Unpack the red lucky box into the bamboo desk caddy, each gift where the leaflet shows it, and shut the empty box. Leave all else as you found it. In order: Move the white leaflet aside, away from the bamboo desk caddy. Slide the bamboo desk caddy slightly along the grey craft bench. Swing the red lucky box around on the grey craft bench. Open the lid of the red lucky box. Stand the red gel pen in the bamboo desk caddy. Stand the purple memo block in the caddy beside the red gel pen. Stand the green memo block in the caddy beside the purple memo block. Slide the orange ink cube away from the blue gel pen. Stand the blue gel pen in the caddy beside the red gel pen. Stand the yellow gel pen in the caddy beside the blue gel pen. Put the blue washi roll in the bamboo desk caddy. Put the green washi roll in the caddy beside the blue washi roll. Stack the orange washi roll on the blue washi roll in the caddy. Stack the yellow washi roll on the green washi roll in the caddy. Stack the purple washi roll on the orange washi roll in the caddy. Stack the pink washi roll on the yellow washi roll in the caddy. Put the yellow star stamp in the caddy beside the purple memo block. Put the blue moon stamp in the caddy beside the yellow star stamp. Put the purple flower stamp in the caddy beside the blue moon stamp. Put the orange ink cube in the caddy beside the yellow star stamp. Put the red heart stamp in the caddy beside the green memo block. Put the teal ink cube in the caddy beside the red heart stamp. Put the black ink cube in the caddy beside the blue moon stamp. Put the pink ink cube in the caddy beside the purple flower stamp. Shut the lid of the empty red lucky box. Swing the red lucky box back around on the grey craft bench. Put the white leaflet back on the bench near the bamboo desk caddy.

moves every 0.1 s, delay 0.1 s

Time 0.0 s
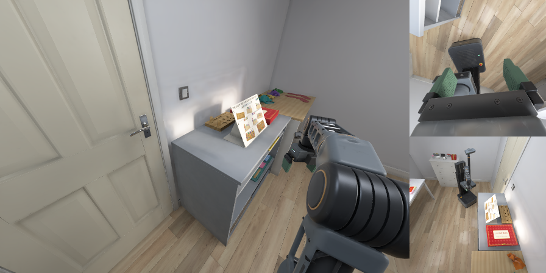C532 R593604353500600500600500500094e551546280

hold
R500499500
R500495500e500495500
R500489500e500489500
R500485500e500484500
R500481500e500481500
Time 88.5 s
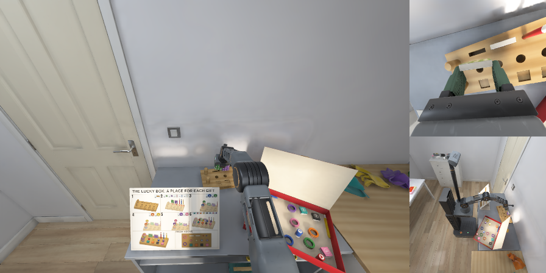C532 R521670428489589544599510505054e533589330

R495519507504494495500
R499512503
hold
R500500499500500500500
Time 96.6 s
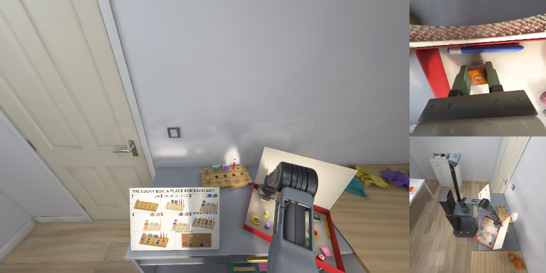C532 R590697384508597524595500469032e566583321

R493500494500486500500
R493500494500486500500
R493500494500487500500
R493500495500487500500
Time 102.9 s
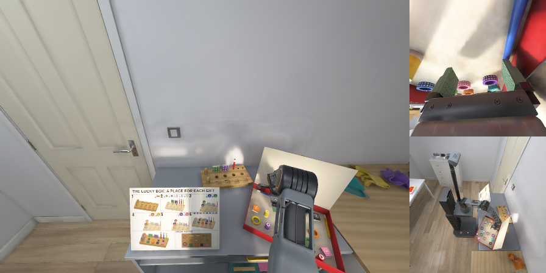C532 R606696370526595485548500588088e568588323

R503499506
R502503504
R501504501
R498503497
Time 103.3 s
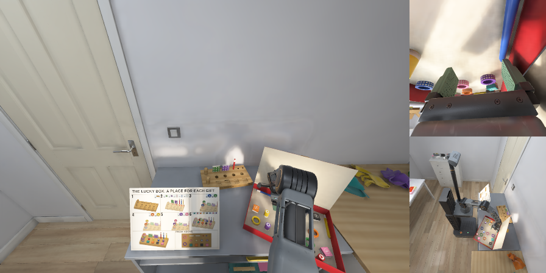C532 R607696372526595485548500588088e569590324

R497501494
R496501492
R496500493
R497499495499500500500
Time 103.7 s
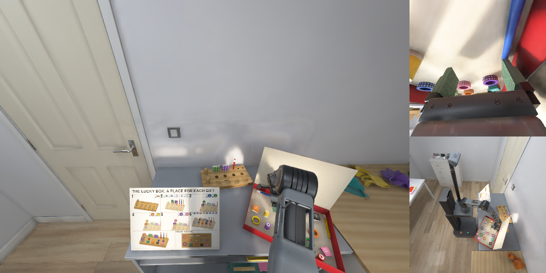C532 R606696370527595486548500588088e568588323

R499496499
R502496503
R503499506
R502503504
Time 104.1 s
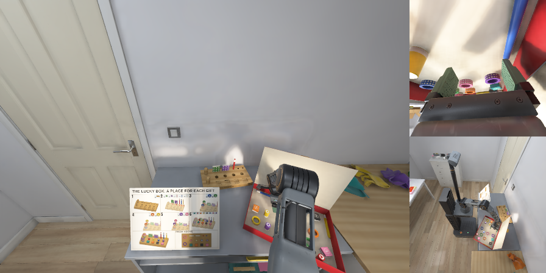C532 R605695369527595485548500588088e568587323

R500505501
R499503497
R497501494
R496501492
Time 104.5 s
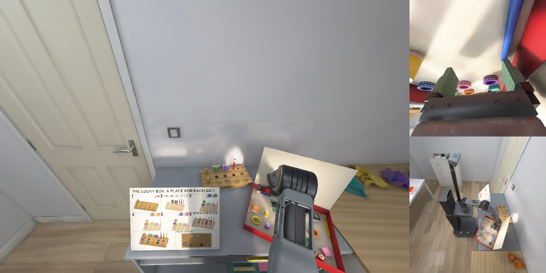C532 R605696370527595485548500588088e568588323

R496501492
R497499495
R500496499
R504496507
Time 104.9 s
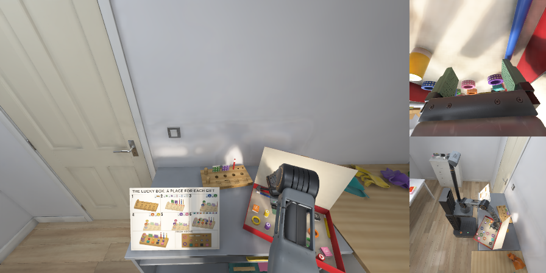C532 R604696367527595485548500588088e568586322

R508499513
R506503511
R502506504
R500507501
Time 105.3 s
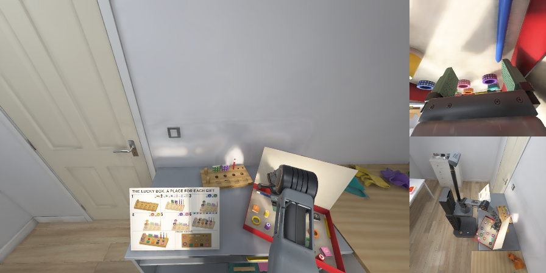C532 R606696371526595485548501588088e568589323

R500506500
R498504496
R495501491
R494500489
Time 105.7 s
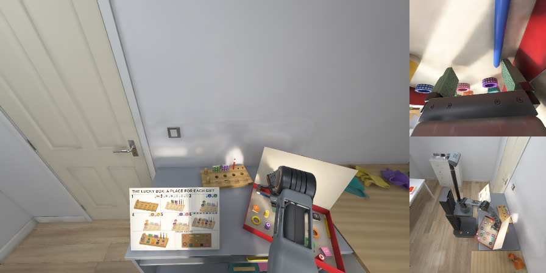C532 R606698370526595485548501588088e569590324

R494500489
R494500490
R494500490
R494500489
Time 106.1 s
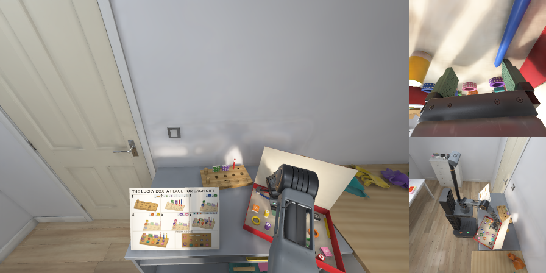C532 R603698366527595485548500588088e568587323

R495499490
R497498495
R500496501
R501487502
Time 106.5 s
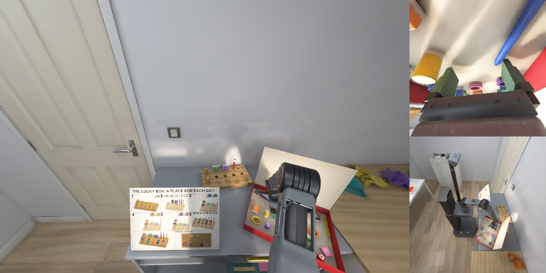C532 R601698362527595485548500588088e567584321

R501477501
R500469500500501500500
R499468500501504499500
R499476502503510498500
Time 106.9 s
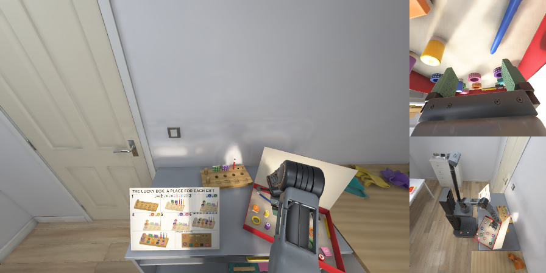C532 R602689363527595485549500587088e566578318

R499486502504517497500
R499492504505522495500
R498494504506525494495
R497495505507526494500
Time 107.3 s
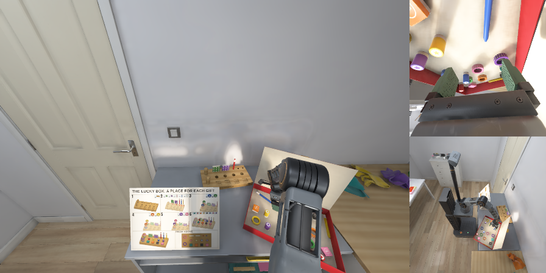C532 R601682364528595484567493574088e564574316

R498496505507527495500
R498498505507526495500
R497498504507526494500
R497498505507526493495
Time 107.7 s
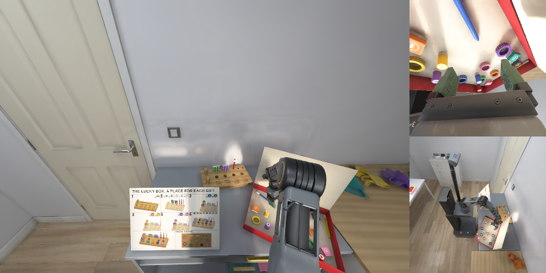C532 R600680366529594483589480541083e563575317

R497498505508526493500
R497498505508526494495
R496498505508526494500
R496498505508526493495
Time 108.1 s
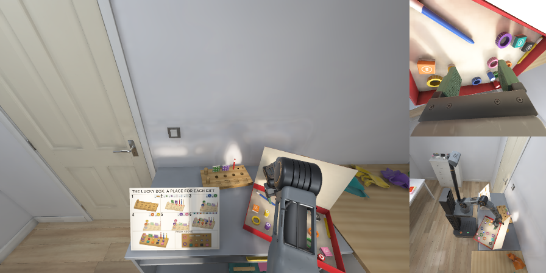C532 R599679368532593481595468502073e561575318

R496499505508525493500
R496499505509525493495
R496499506509526493500
R496500506509526493495
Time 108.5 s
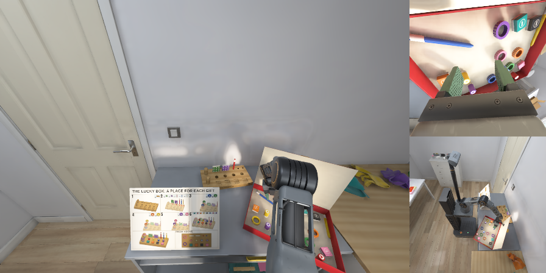C532 R597678370534592480582461458063e559577320

R496500505509525493500
R496500505509525493495
R497500505509525493500
R497501505510525492495
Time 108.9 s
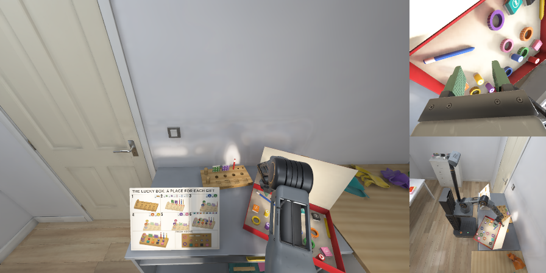C532 R595678373536591479559461429053e558578321

R497502505510525492500
R496502505510525492495
R497502505510525492500
R497502504510525492495
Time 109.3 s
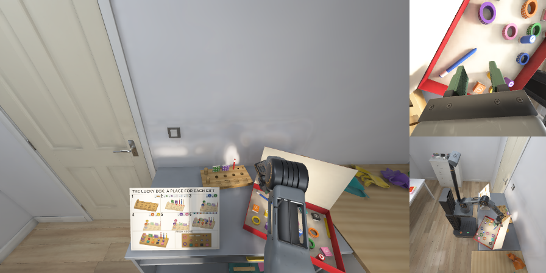C532 R594679375539590478523468408043e557580323

R497502504510524492500
R497503505510524492495
R497504505511524492500
R498506504510523492495
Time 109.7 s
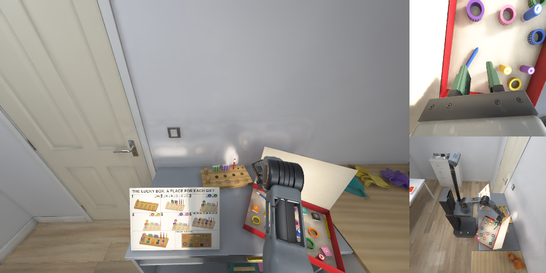C532 R592680377541588477485482403033e556582324

R498506503509519493500
R499504502505511496495
R500501501502504499500
hold
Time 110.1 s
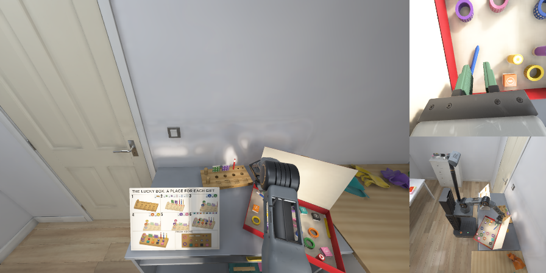C532 R592682378543587476458496409023e555585326

hold
R499504500501503499500
R499508501503506498500
R500507501
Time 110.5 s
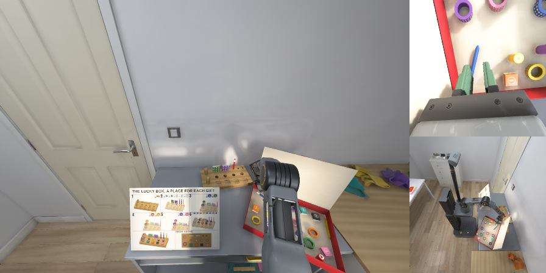C532 R592683378543587476454498411023e555586327

hold
hold
hold
R499505507500499500527
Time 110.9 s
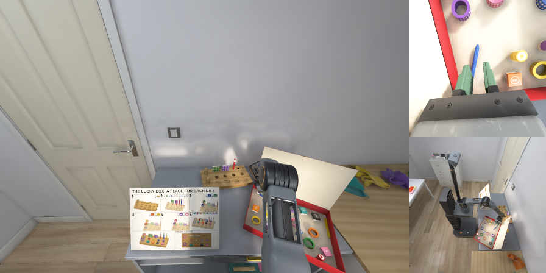C532 R592684378543587476453499412023e555587327

R499511514499498499500
R500520513499498499500
R500524507500498500500
R500523501
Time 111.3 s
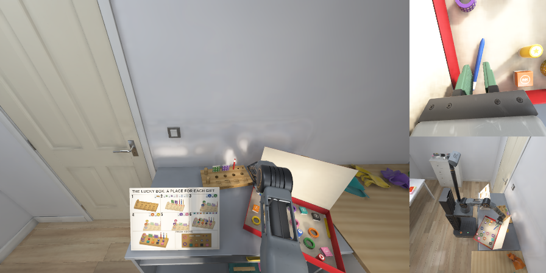C532 R591691383545586476455499411026e555593329

R500518500
R499512498
R497506495
R496502492
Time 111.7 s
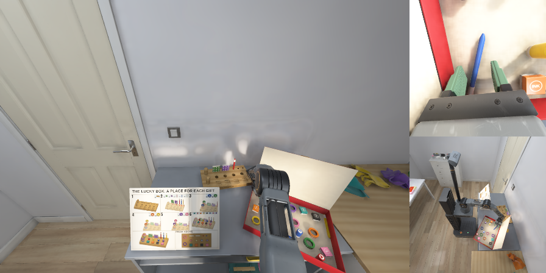C532 R591697382545586477455499411050e555598331

R495500490
R494499489
R494500489
R495500490
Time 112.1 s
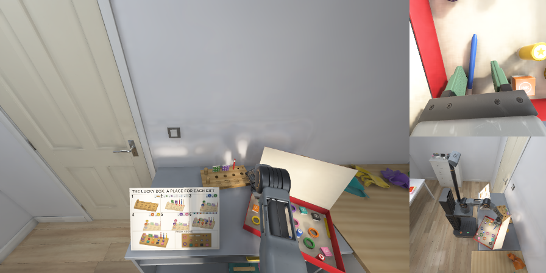C532 R589698378545587477455499411050e555595331

R496499490
R498493495
R500485500500500500495
R501478502
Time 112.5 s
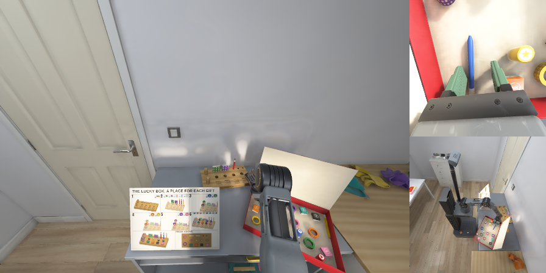C532 R588695375545586477455499411050e554590329

R503474503
R507477506499498500500
R510483508499497500500
R508492506
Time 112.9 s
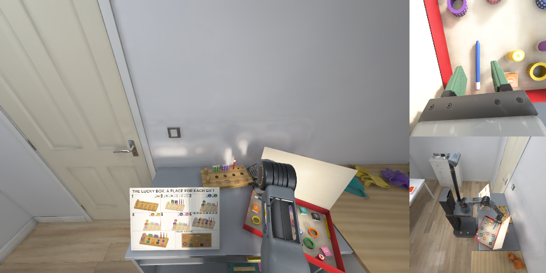C532 R590686377545586478457499410049e554586327

R503497502500499500495
R500500500
R500500500501500500495
hold
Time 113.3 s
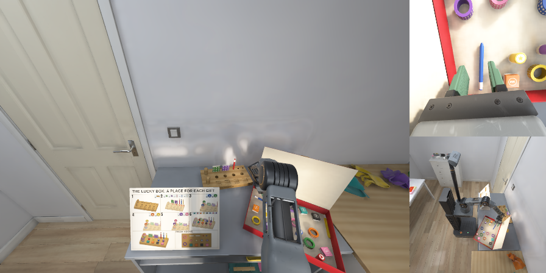C532 R591684378545586478458499409036e555586326

R500500500500500500495
hold
R499500500500500500495
R500500500
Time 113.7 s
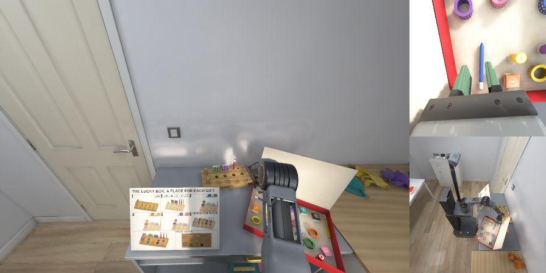C532 R591684378545587478458499409025e555585326

R500500500500501500497
R499500499500505500500
R498500498500510500500
R497500498500511499500
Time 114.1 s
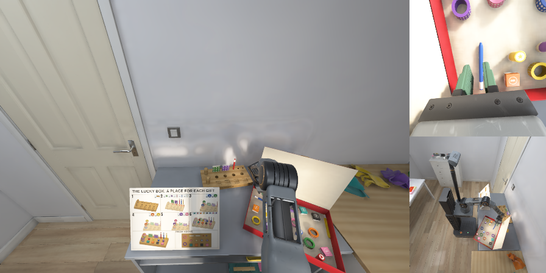C532 R591684378544587476454499411022e555586327

R498500498500510499500
R499500498500506500500
R500500499
hold
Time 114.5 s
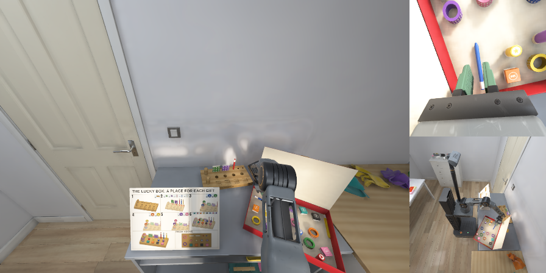C532 R590684377541586471443499418022e555588327

hold
R500509500
R500519500
R500525500
R500525500
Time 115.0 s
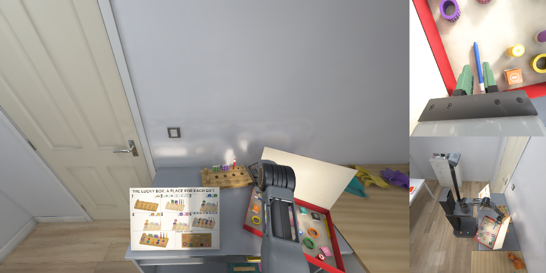C532 R590688377541586471443499418022e555590328

R500520500
R500514500
R500507500
hold
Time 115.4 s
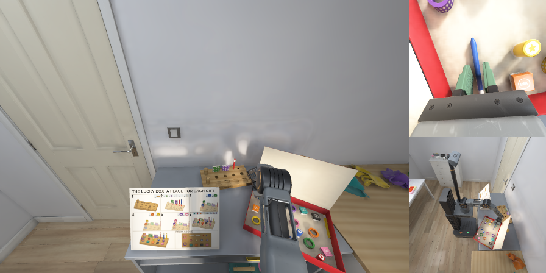C532 R590697377541586471443499418022e556596331

hold
R500500500500500500495
hold
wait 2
R500500500500500500495
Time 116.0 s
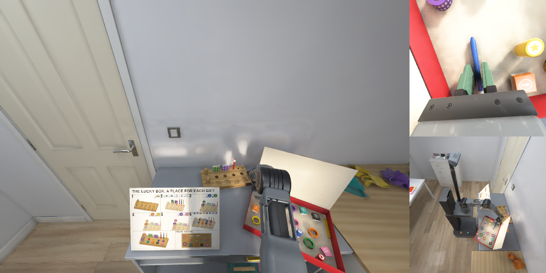C532 R590698377541586471443499417017e556597331

hold
R500500500500500500496
hold
hold
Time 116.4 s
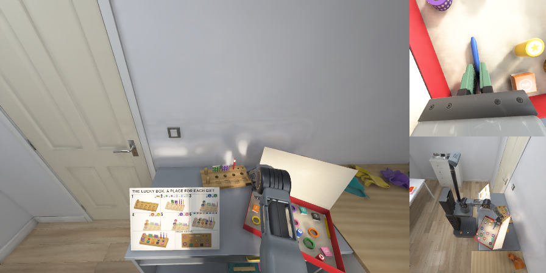C532 R590698377541586471443499418011e556597331

hold
R500489500500500500497
R500477500
R500465500
R499459499501500502500
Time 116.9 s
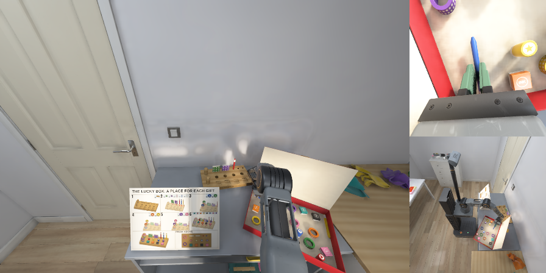C532 R590691377541586471444499417010e555590329

R496463498503502507500
R492474496506505513500
R486484499510506518500
R481488504514505521500
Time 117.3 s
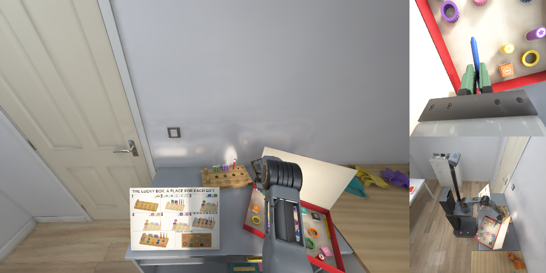C532 R588678376532591475441498419010e556581324

R476489511518504521500
R472489517522504519500
R469487524524504516500
R468484530526504513500
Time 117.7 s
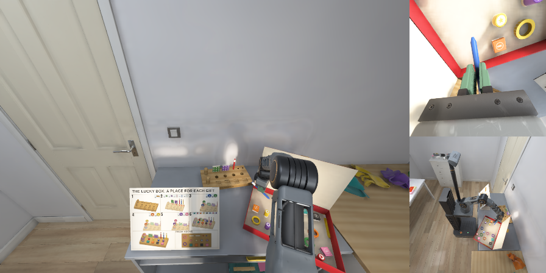C532 R578673380502600498437500423010e557572317

R468482535527505510500
R470481539527507509500
R475483543525511508500
R481487547524514509500
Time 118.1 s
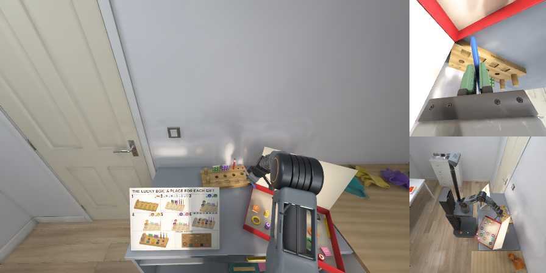C532 R563665397487590541428520434010e553566313

R487494552521516511500
R493501555517518514500
R497509557515517517500
R501514556515516519500
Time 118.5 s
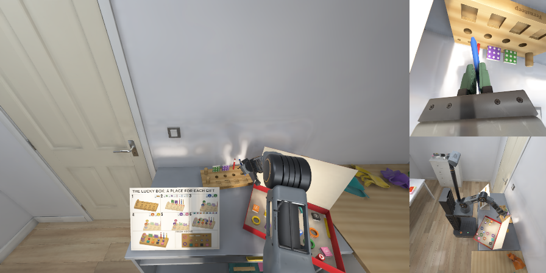C532 R558663416486575565413522456010e552572319

R505517551515514518500
R507519543515512516500
R506520529511509511500
R505519515507505506500
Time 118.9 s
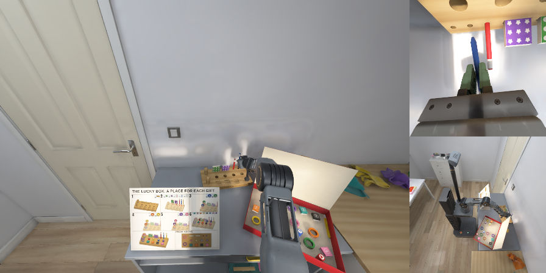C532 R560670437485556581402504479010e554591329

R502512506
R501505502
hold
hold
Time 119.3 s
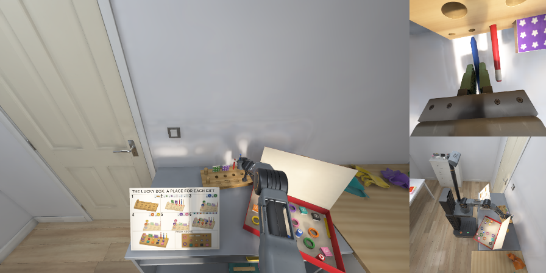C532 R561675441485550585401500483010e554599332

R499505501
R499510501
R499511501
R500510501
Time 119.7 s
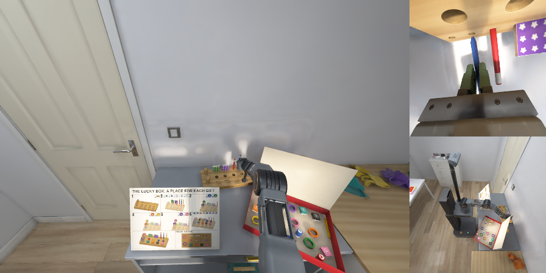C532 R561677442485550585401500483010e555602332

R500512500
R500514500
R500514500
R500511500
